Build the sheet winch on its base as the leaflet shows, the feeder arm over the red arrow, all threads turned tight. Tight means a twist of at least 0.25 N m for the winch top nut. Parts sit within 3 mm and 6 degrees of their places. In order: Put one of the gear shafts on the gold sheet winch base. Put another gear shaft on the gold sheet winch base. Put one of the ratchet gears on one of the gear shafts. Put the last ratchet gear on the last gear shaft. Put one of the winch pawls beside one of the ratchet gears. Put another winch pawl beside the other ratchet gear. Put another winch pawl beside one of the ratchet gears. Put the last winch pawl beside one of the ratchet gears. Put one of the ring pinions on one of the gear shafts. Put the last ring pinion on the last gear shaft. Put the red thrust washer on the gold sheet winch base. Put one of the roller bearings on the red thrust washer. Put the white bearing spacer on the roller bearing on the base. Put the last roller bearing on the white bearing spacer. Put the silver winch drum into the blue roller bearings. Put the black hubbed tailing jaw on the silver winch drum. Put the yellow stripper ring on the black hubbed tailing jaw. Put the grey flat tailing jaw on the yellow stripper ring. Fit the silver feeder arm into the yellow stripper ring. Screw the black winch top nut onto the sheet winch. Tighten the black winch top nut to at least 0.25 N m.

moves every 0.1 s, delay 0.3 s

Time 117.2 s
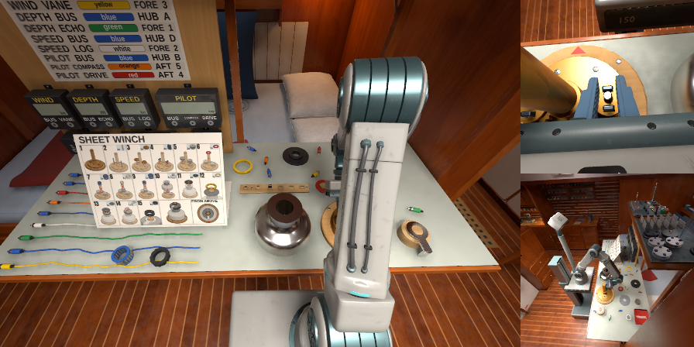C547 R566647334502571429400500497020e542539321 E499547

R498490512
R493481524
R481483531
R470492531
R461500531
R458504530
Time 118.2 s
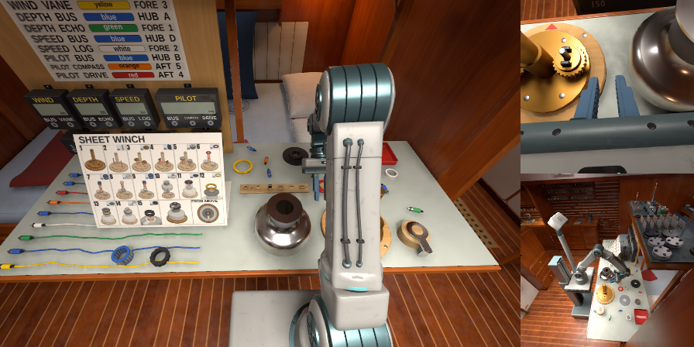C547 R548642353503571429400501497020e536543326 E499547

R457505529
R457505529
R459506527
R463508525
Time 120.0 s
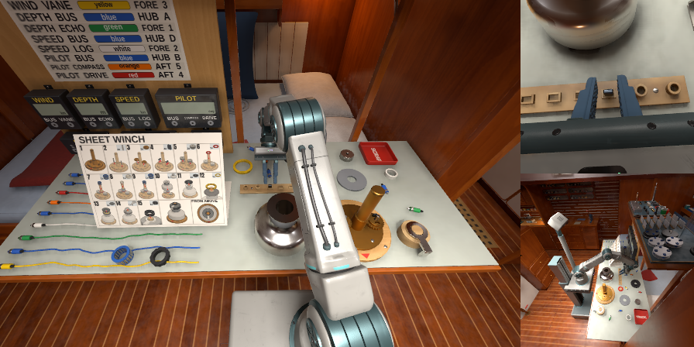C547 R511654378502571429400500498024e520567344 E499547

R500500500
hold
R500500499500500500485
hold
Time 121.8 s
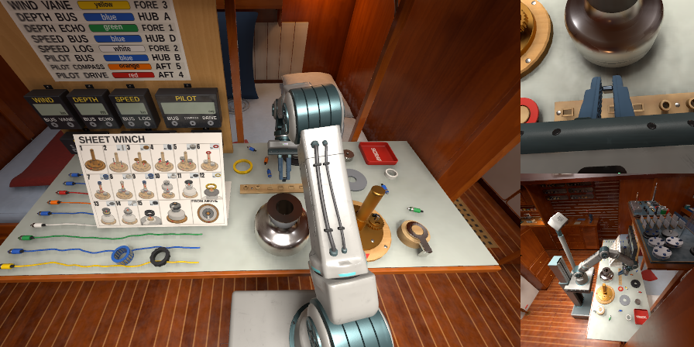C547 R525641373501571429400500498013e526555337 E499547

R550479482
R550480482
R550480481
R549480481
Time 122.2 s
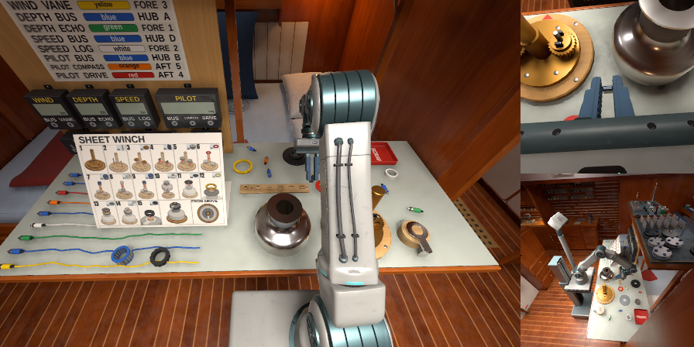C547 R546633365501571429400499498013e535546330 E499547

R549479481
R549479481500499499500
R549481480
R547489477
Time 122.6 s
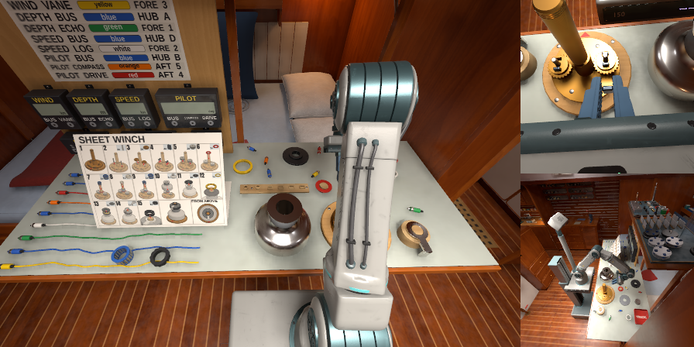C547 R567624357501571429400499498013e543541324 E499547

R542501474
R525521473
R506538475
R494545479
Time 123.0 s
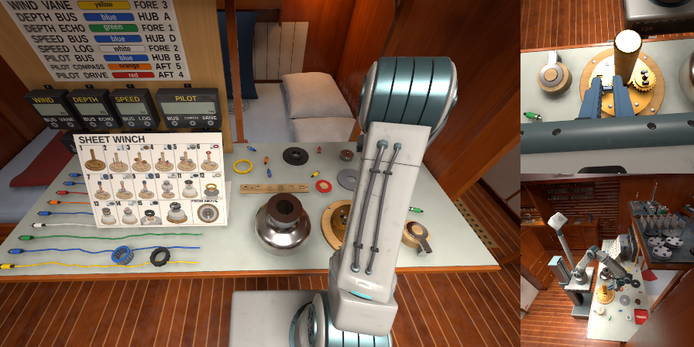C547 R585617349502571430400500497013e549538318 E499547

R491543483
R494537489
R496529495
R498516499
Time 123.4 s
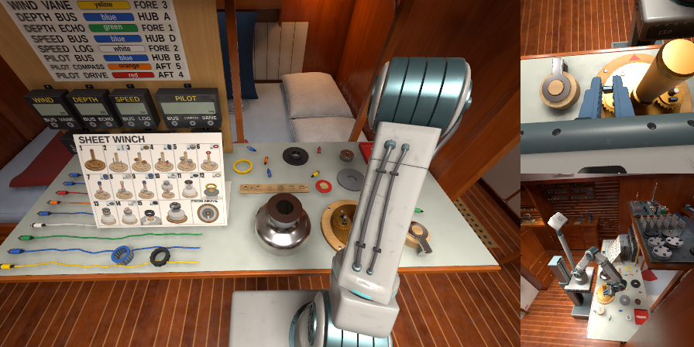C547 R593630337502570429400500497013e552538318 E499547

R500506500
hold
hold
R500502500
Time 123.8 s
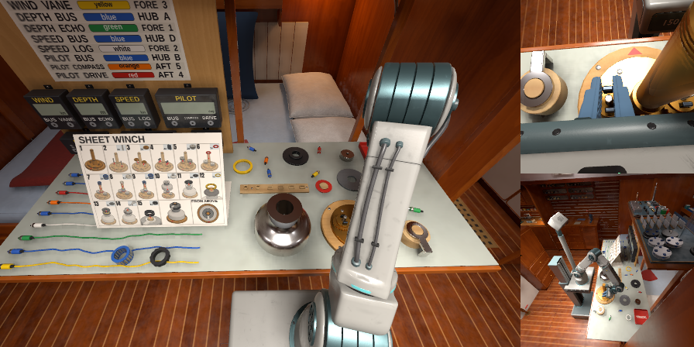C547 R591642334502571429400500497013e552541322 E499547

R499505500
R499507500
R500507500
hold
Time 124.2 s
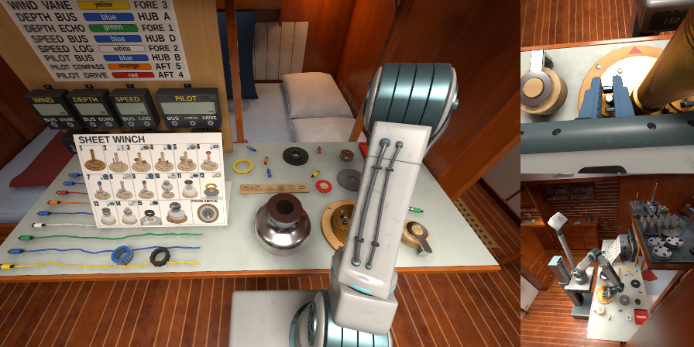C547 R591643334502571429400500497013e553541322 E499547

hold
R500500500
hold
hold
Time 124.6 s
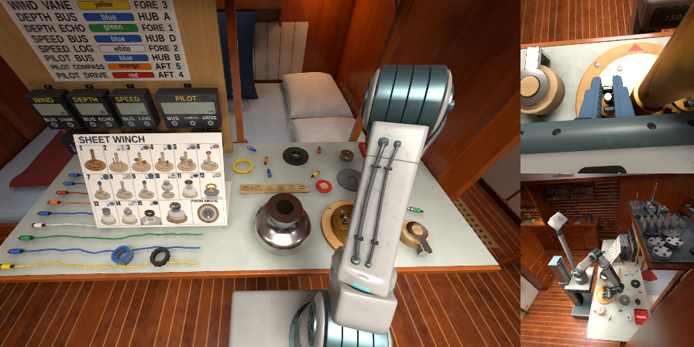C547 R591645334502571429400500497013e553542323 E499547

R500501500
R500503500
R500504500
R500503500
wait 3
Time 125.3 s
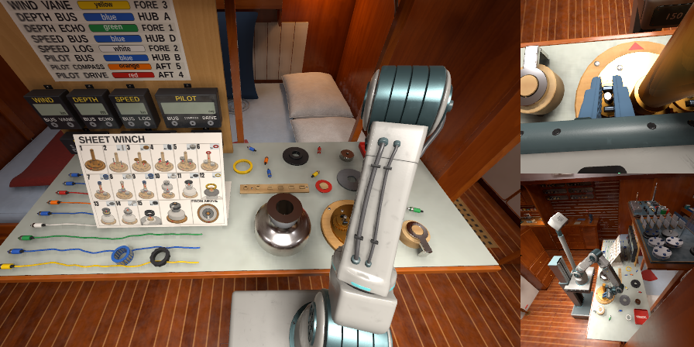C547 R591646334502571429400500497013e553543324 E499547

R500500500500501500510
R500500500500501500507
R500500500500500500500
hold
hold
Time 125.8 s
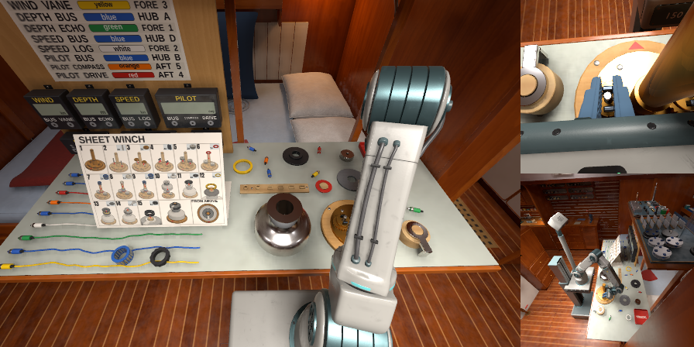C547 R591647334502571429400500498017e553543324 E499547

hold
R500490513500499500500
R500481527500497500500
R501483540501492500500
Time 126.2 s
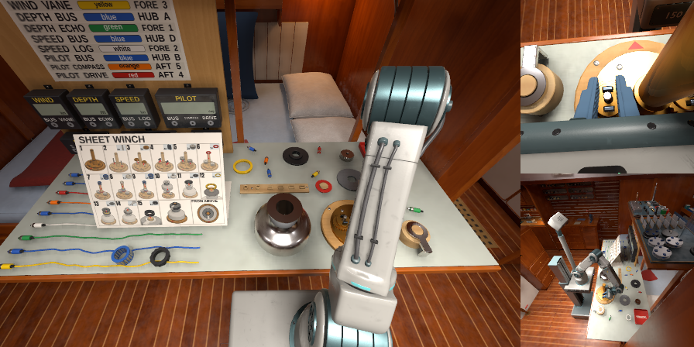C547 R591647334502571429400500498020e553543324 E499547

R503491545502486500500
R503498548502482500500
R503502547502481500500
R503504546502481501500
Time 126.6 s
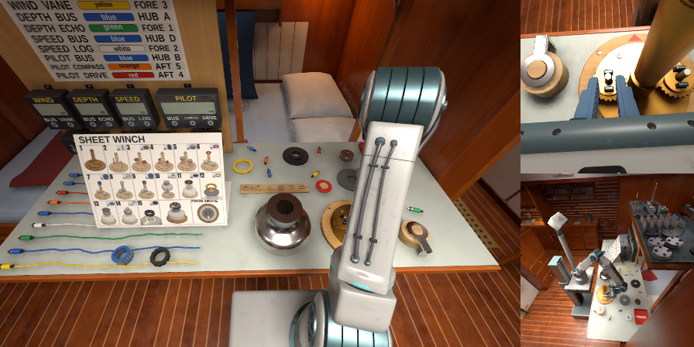C547 R591641344505571430400500492020e552544326 E499547

R503504547502481501500
R503504547502481501500
R503504547502481500500
R503503547502481500500
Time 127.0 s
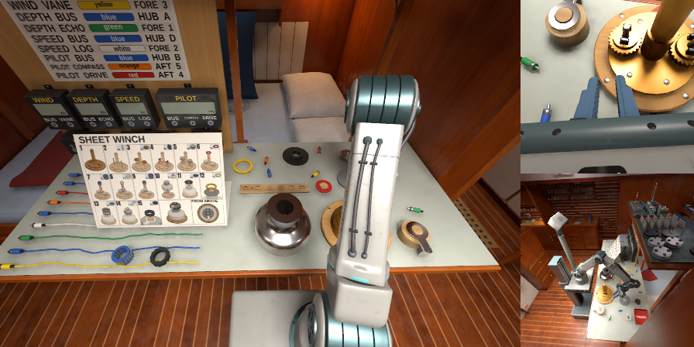C547 R592641361521573435405500470020e550550333 E499547

R502504548502481501500
R502504548502481502500
R503504548502481501500
R503504548502481501500
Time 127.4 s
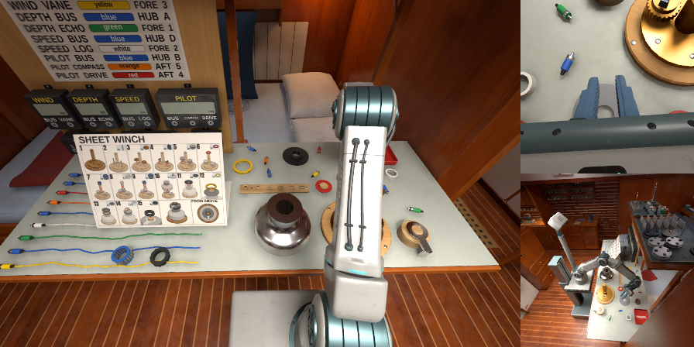C547 R593643384538575446418500443020e548558340 E499547

R502504548502481501500
R502504546502482502500
R502506542502483502500
R502512530501487501500
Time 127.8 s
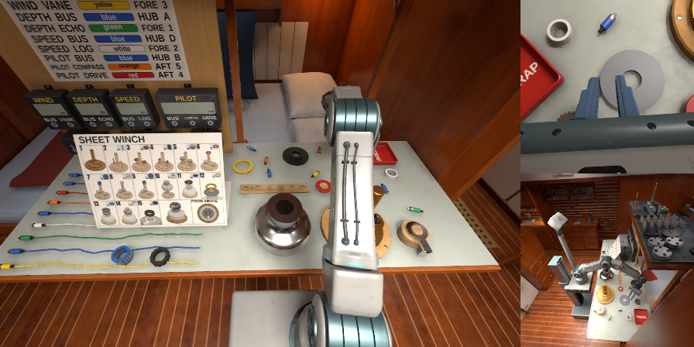C547 R594644404549577459437499423020e548568347 E499547

R501518518501492500500
R501514508
hold
hold
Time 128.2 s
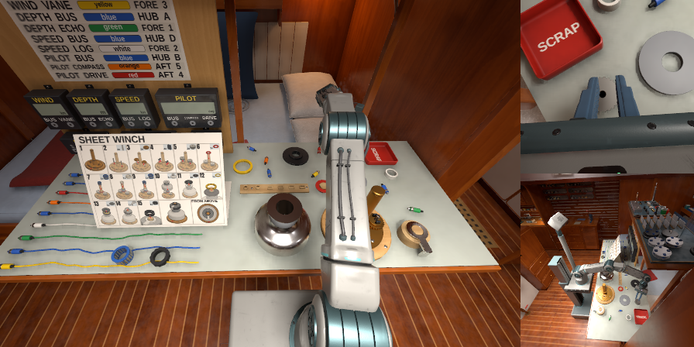C547 R595647420555579472456499410020e548579352 E499547

hold
R500502500500500500540
R499505500500500500540
R499507500500500500540
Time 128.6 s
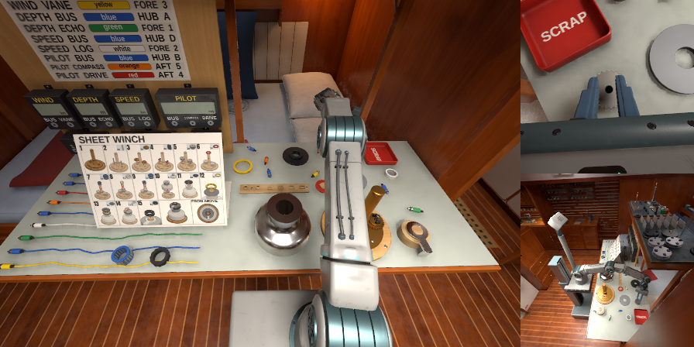C547 R595651422556579475459500409020e548581353 E499547

R500507500500499500526
R500507499
R500508499
R500514500
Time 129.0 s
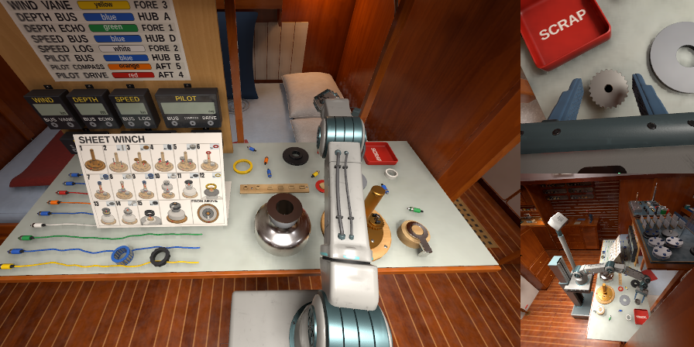C547 R595653422556579475459500409060e548582353 E499547

R500519501
R500514500
hold
hold
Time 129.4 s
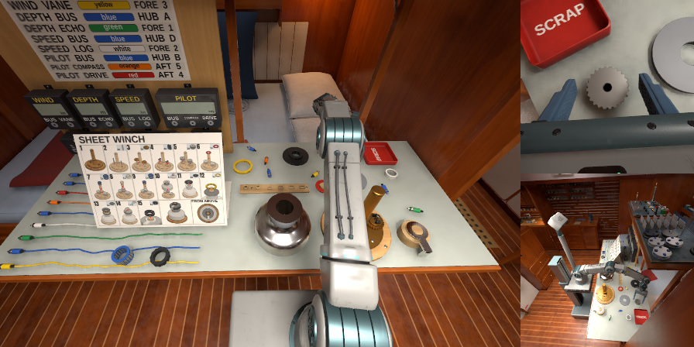C547 R595656422556579475459500409075e548583354 E499547

R500500500
R500501500500500500460
R500500500500500500460
R500499500500500500460
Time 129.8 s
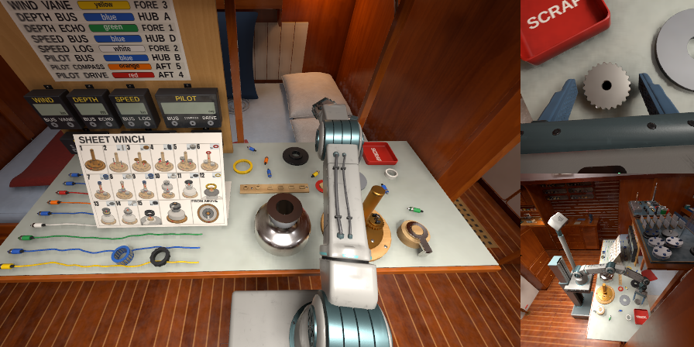C547 R595660422556579475459500409075e548585355 E499547

R500499500500500500490
R500497499500500500490
R498485496500500500490
R495473489
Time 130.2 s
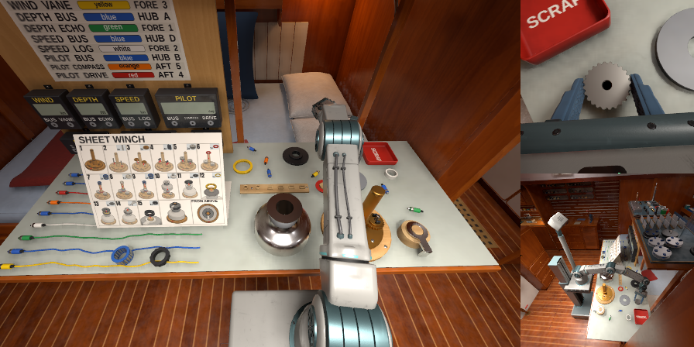C547 R595660422556579475459500409055e548585355 E499547

R488472474500501500500
R482480460
R478485453500502500500
R478485451
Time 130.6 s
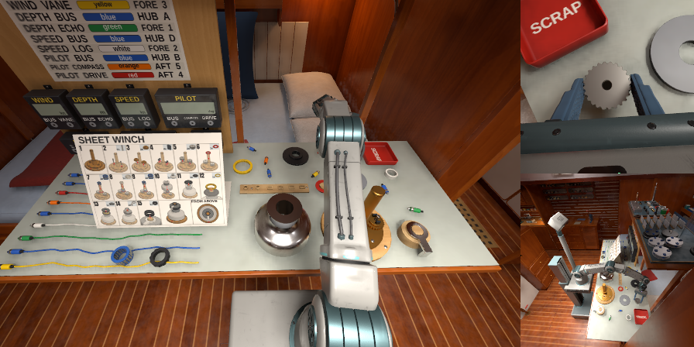C547 R594655420556579475459500409056e547579352 E499547

R479486452499502500500
R480486452
R479486452499502500500
R479486451
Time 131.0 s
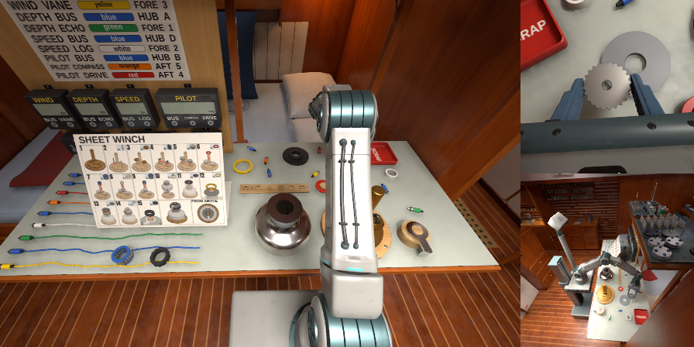C547 R586648403556579475458501409056e542558341 E499547

R479486452499502500500
R479486452
R479487452500502500500
R479487452500502500500
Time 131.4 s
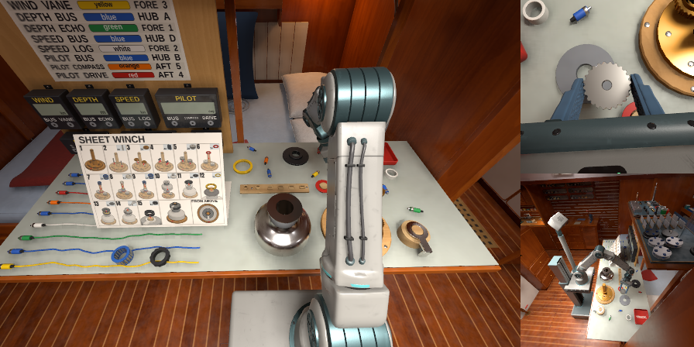C547 R577642382555579473456500410056e537543327 E499547

R481487451499502500500
R485489451499502500500
R493494452
R501501455499502500500
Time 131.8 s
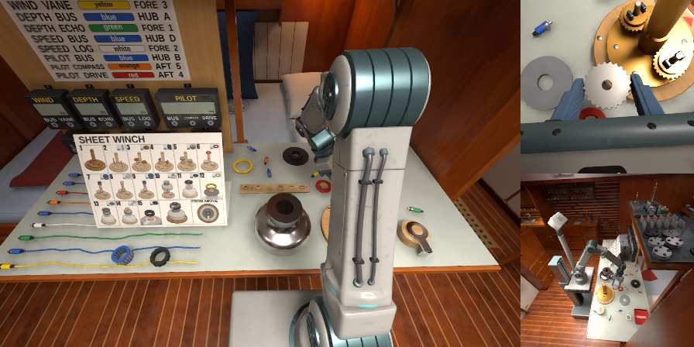C547 R569637362555579472454501411056e535533311 E499547

R504509468
R504514482
R502511493
hold
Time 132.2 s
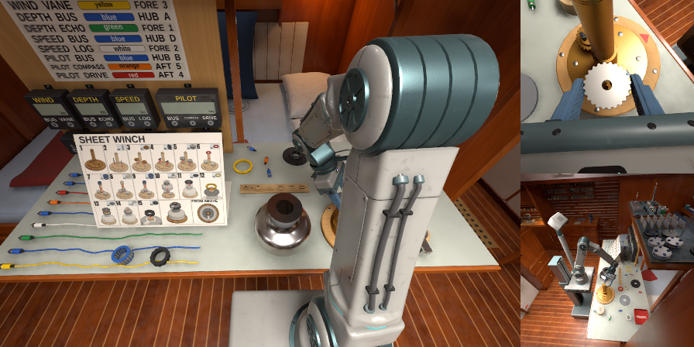C547 R565634343554579471452500412056e535526297 E499547

hold
hold
R499502501
R499505500
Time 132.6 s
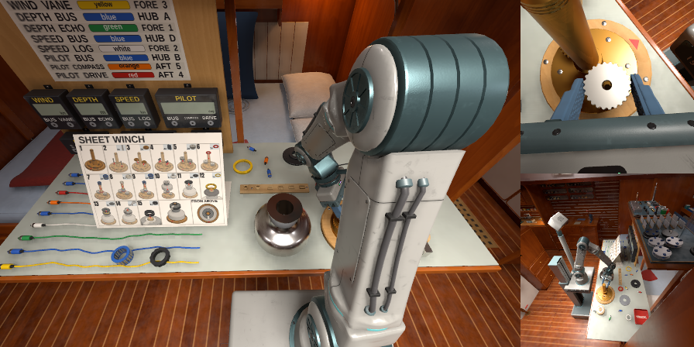C547 R566638337554579470451500413056e535526296 E499547

R500508500
R501510500
R502510500
R501509500
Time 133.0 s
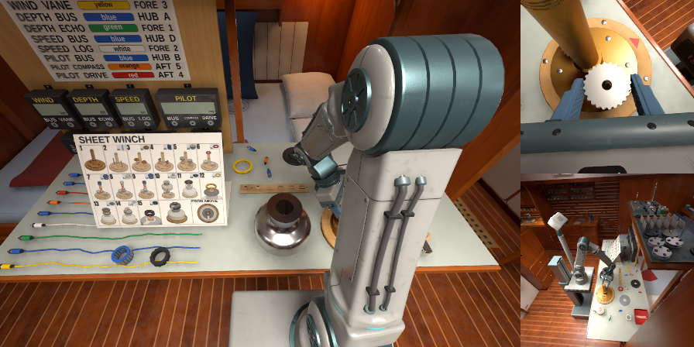C547 R566639338554579470451500413056e535526297 E499547

R501508500
R500507500
R500507500
R500506500
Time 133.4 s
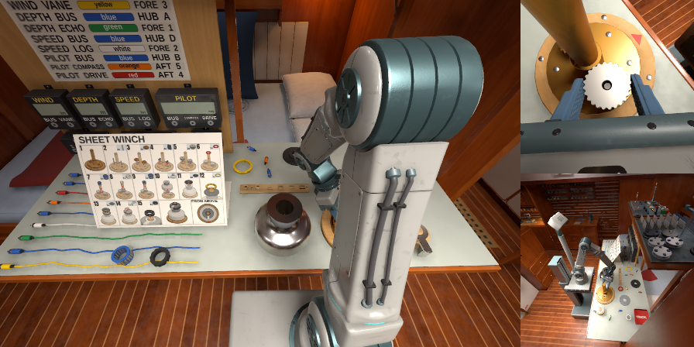C547 R566644338554579470451500413056e534528301 E499547

R500505500
R500504500
hold
hold
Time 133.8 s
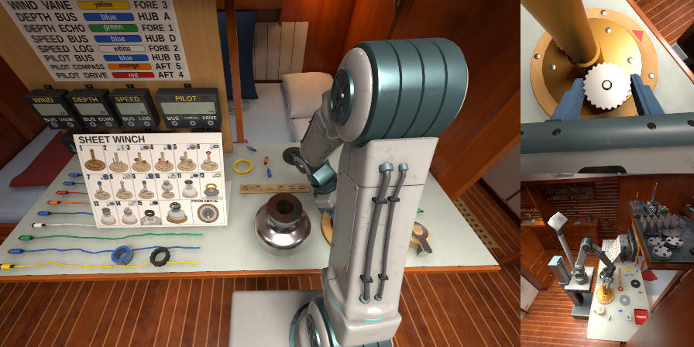C547 R567647338554579470451500413056e534529303 E499547

R500501500500500501520
hold
R500500500500500500500
hold
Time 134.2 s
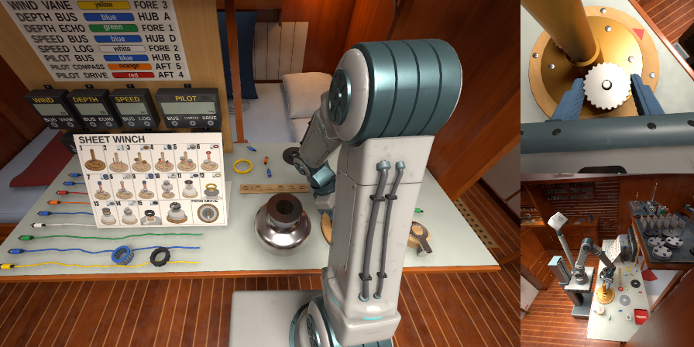C547 R567648338554579470451500413056e534529304 E499547

R500500500
hold
hold
hold
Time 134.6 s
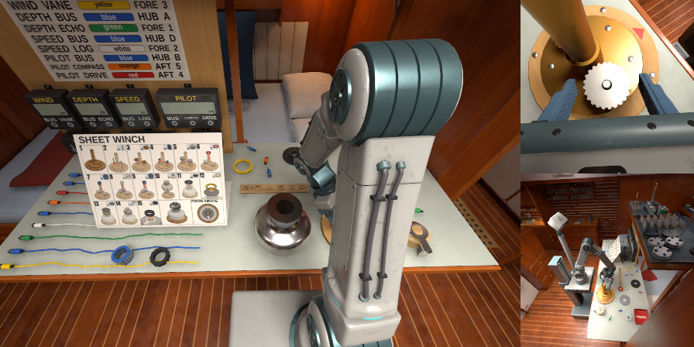C547 R567648338554579470451500413076e534529304 E499547

R490487505
R480474511501499502500
R470468516503498505500
R464469520505497509500
R460469524506497512500
R458470524507496514500
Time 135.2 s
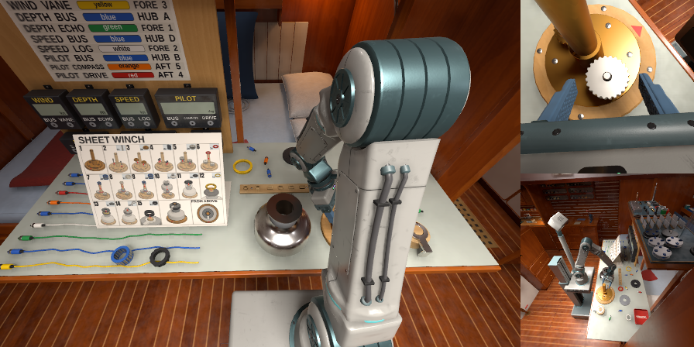C547 R563643340553580471452500412076e534528301 E499547

R457470524507495515500
R457470525507495515500
R456470525506496515500
R456470525506496515500
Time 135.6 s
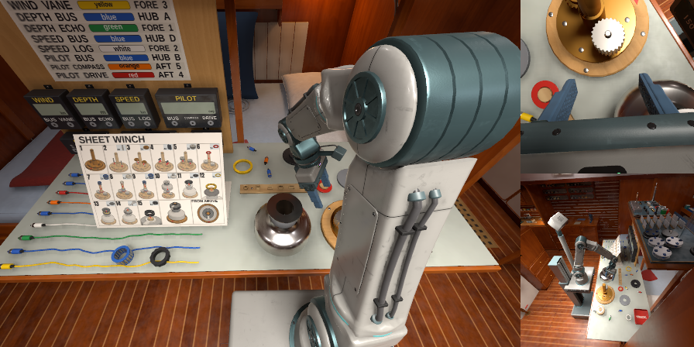C547 R546630349541589480456500410076e534524291 E499547

R456470524506496515500
R456469524506496516500
R456469524506495516500
R456469524505495516500
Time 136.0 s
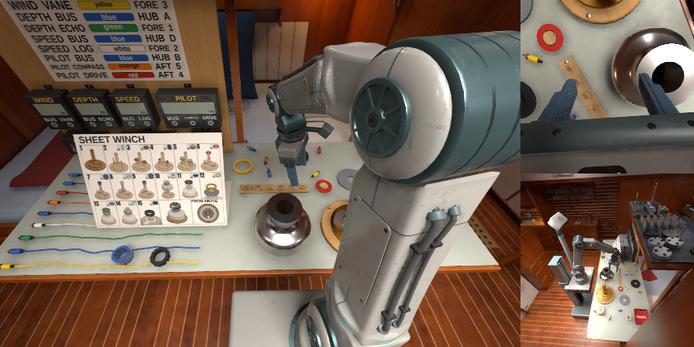C547 R528617360522597491462500407076e534523287 E499547

R456469524505496516500
R456469524505496516500
R458469523505496515500
R461471521504496514500
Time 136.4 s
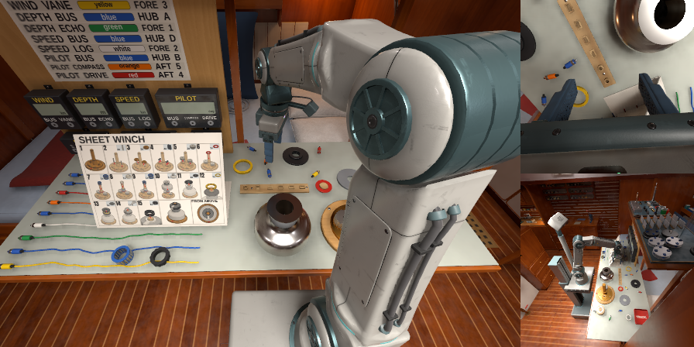C547 R509604370500600500468500405076e533523287 E499547

R468477517503497512500
R476483513503498509500
R488490507502499505500
R496496502
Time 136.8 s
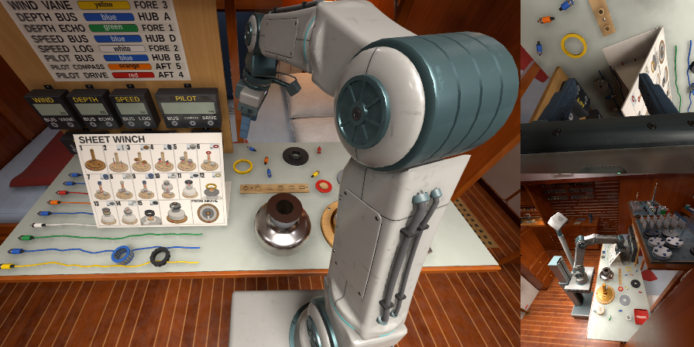C547 R491591380478597506474500403076e532525292 E499547

hold
R500500500
R500501500500501500495
R503504502499506498500
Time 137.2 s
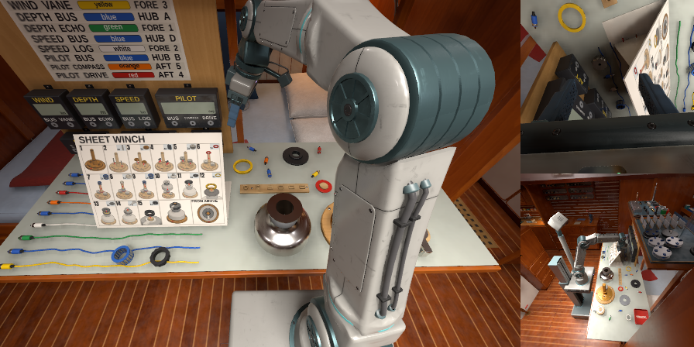C547 R485587383470595508476500403076e532526295 E499547

R506508504498511496500
R507511505498515494500
R508513505497517493500
R508513504497518493500
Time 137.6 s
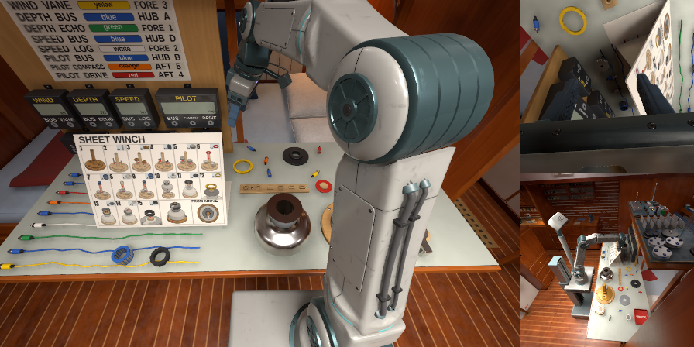C547 R486588384472596508470500404071e531526295 E499547

R508513505496518494500
R507512504496518494500
R506512504496517494500
R505512503495517495500
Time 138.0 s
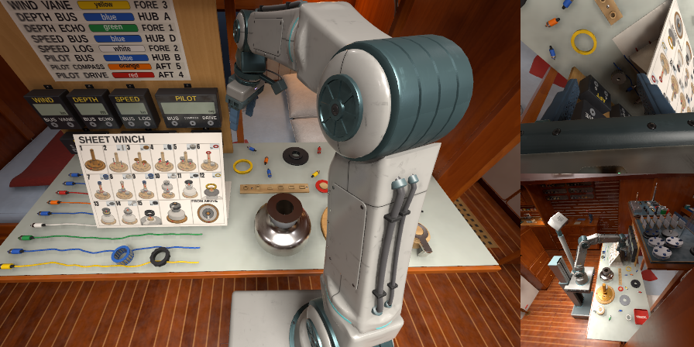C547 R489593385484598510448500415071e529527297 E499547

R506512503495518495500
R505512503494518495500
R504511503494518495500
R503511502494518496500
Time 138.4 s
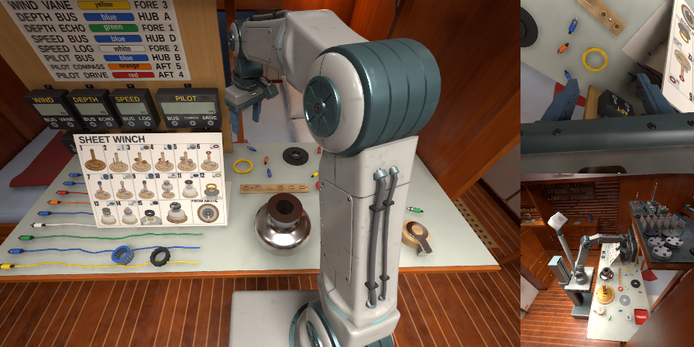C547 R491597387493600507430500428071e527528301 E499547

R503512502494518497500
R502511502493517497500e489509514
R501511501493517497500
R499511501493518498500
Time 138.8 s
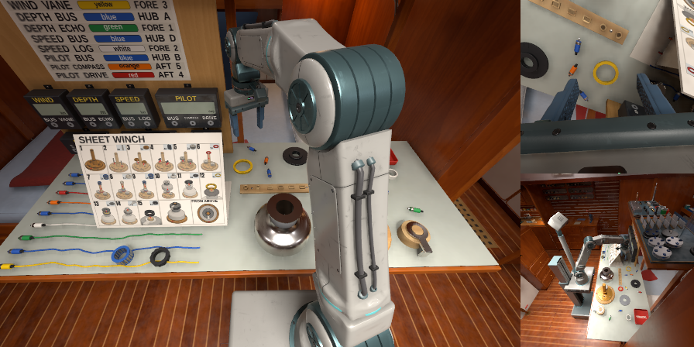C547 R493603388501600498412500452071e523531306 E499547

R500511501493518498500
R500510501492518499500
R498510501492517499500
R497510500493517500500
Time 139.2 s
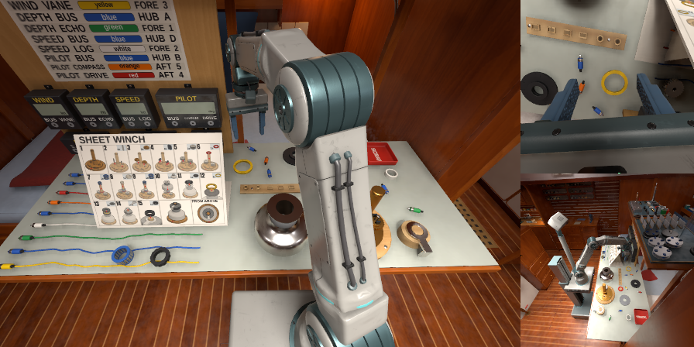C547 R493608389503599487403500476071e520535312 E499547

R497510500493518500500
R497510501493518501500
R496510501492518501500
R495510501492518502500
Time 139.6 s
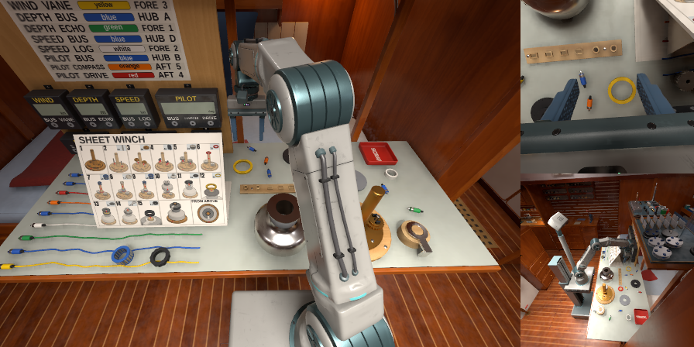C547 R492612389500597476400500501071e518540318 E499547

R494509500493517502500
R494509500493517503500
R493509500493518503500
R492509501493518503500
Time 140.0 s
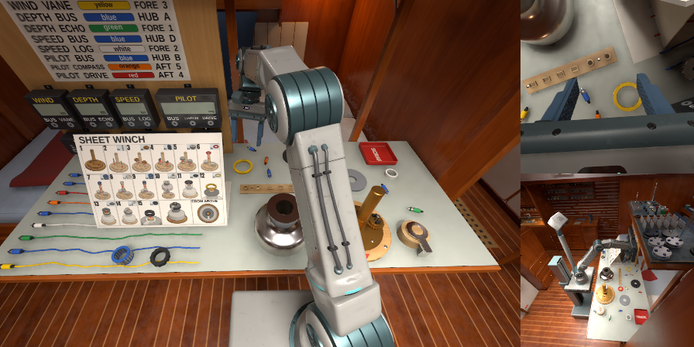C547 R490616389490594467404500528071e517544324 E499547

R492509501494518504500
R492509501494518504500
R493508501494518505500
R492508502494517505500
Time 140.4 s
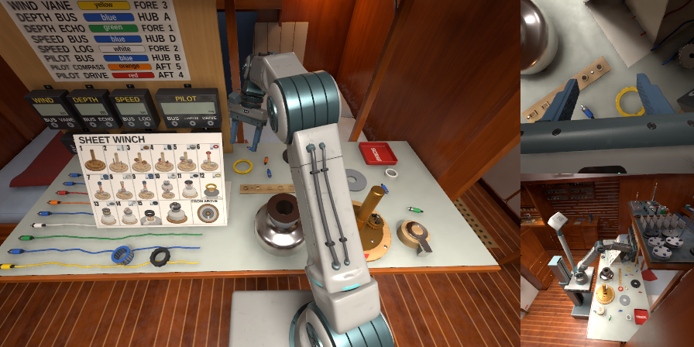C547 R487620389478590462414500551071e518547327 E499547

R491508502495517506500
R492509502495518506500
R492509503496518506500
R492508503496518506500
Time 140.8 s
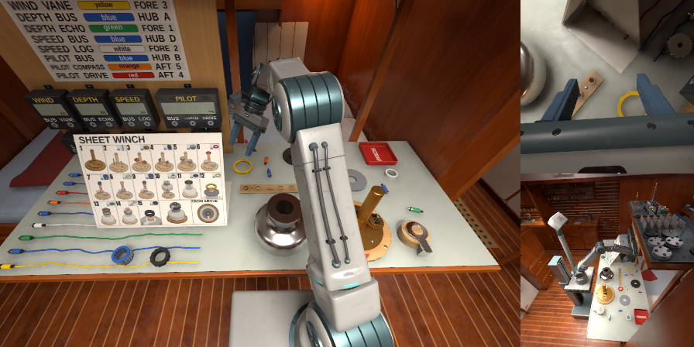C547 R484624390462584462430500571071e520547329 E499547

R492508503496518506500
R492508503497518507500
R492508504498518507500
R492508504498518507500
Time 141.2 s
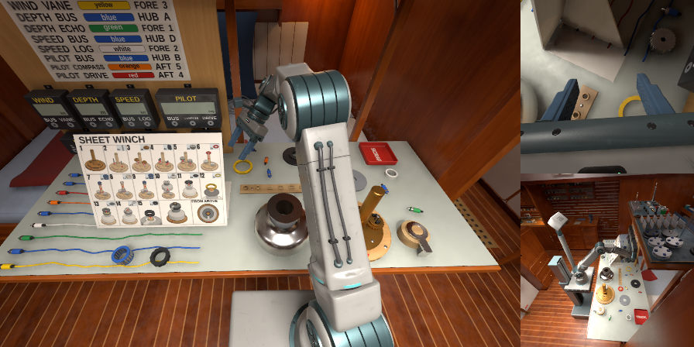C547 R480627391446578469451500587071e522547328 E499547

R493508504498518507500
R492509504499517508500
R491510505499517508500
R489511506499518507500
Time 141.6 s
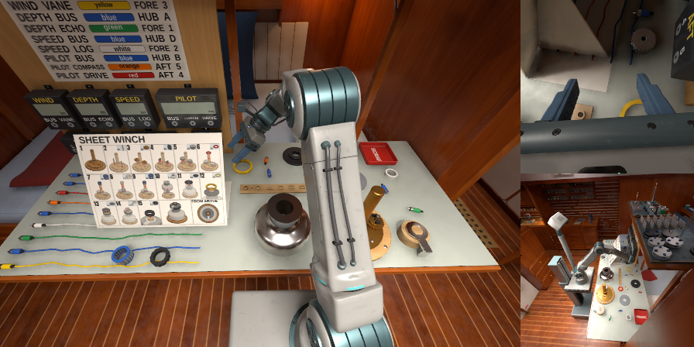C547 R477631393432571483475500597071e524545327 E499547

R487513506500518507500
R484515506501517507500e496501500
R481517507501515506500
R477519508500511504500
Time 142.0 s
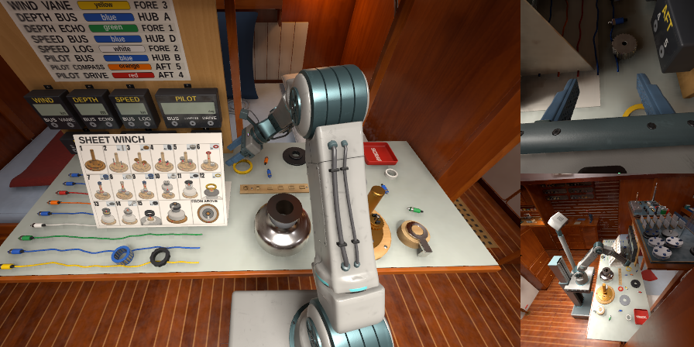C547 R473635395422563500501500600071e526544326 E499547

R475520507500507503500
R473521507
R473520506
R475518506
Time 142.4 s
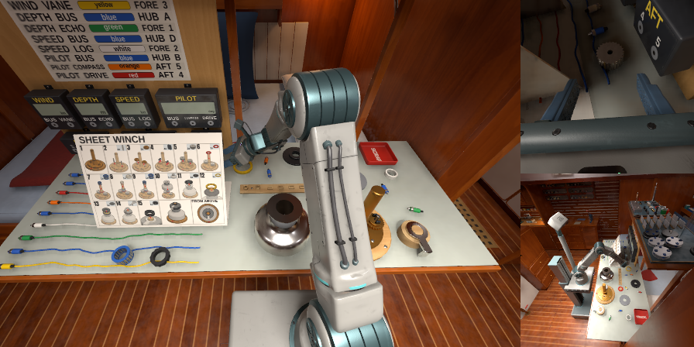C547 R464643398419557516520501598071e524545327 E499547

R479516504
R487509502
R496503501
hold
